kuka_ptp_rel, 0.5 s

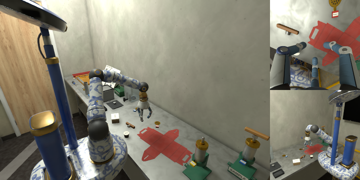R joints -72 48 -79 114 52 66 56, 453 102 145, 0 -2 -100, 8 -100 2, 55, tips 0 -36 147, 31 18 146, -31 18 146. Torso joints 577. Base. Camera -135 -626 789, 53 75 -40, 81 -58 -2

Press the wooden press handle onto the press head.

PTP_REL {A1 -8.42, A2 -0.20, A3 11.16, A4 1.32, A5 2.09, A6 -9.21, A7 -17.55}
GRIP(55.5)
